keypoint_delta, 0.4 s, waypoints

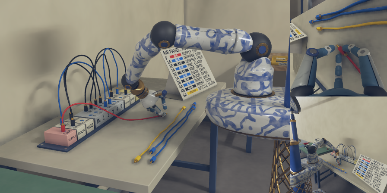R 66 503 1501, 56 70 43, -55 71 -44, 24, tips 0 -20 146, 17 10 147, -17 10 146. Base. Camera 530, -1 27 96, 100 3 0

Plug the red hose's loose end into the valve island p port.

R501514500499500501499499501t500500500i500500500m500501500
